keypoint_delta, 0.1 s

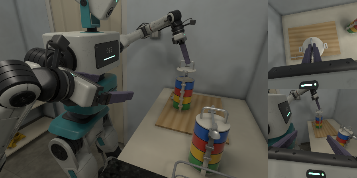R -67 177 445, 48 33 81, 81 18 -55, 128. L 314 196 890, 37 92 -16, -40 0 -91, 7. Base. Camera 507, 0 38 92, 100 -1 0

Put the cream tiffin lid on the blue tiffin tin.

R500500500500500500500500500 L500505499503500507497500493 B500500500
